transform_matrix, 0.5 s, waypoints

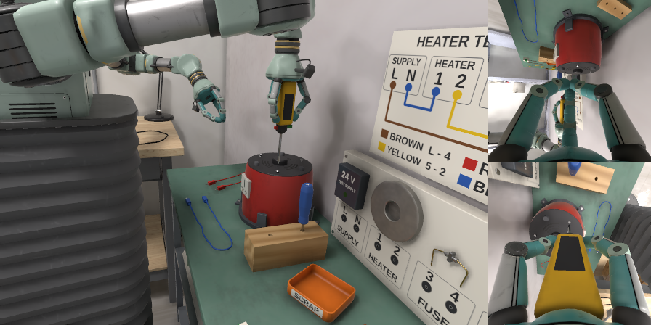R 546 -117 327, 1 -2 -100, -90 43 -1, 39, tips 0 -30 146, 23 16 146, -22 12 145. L 476 153 267, 25 -73 -64, 71 59 -39, 0, tips 0 8 146, 6 -4 147, -7 -3 147. Base. Camera 149 -770 481, 39 85 -35, 92 -40 5
right matrix: -0.431 -0.902 0.006 0.546 -0.902 0.431 -0.018 -0.117 0.014 -0.014 -1.000 0.327; gripper: 0.039; thumb: 0.000 -0.030 0.146; index: 0.023 0.016 0.146; middle: -0.022 0.012 0.145
left matrix: -0.656 0.712 0.251 0.476 0.360 0.587 -0.725 0.153 -0.664 -0.386 -0.641 0.267; gripper: 0.000; thumb: 0.000 0.008 0.146; index: 0.006 -0.004 0.147; middle: -0.007 -0.003 0.147
base: 0.000 0.000 0.000

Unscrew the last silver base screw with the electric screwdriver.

right matrix: -0.431 -0.902 0.007 0.545 -0.902 0.431 -0.018 -0.117 0.013 -0.014 -1.000 0.306; gripper: 0.024; thumb: 0.001 0.000 0.131; index: -0.011 -0.006 0.122; middle: 0.012 -0.007 0.122
left matrix: -0.656 0.712 0.251 0.476 0.360 0.587 -0.726 0.153 -0.664 -0.386 -0.641 0.267; thumb: 0.000 0.004 0.145; index: 0.002 -0.001 0.144; middle: -0.002 0.000 0.143
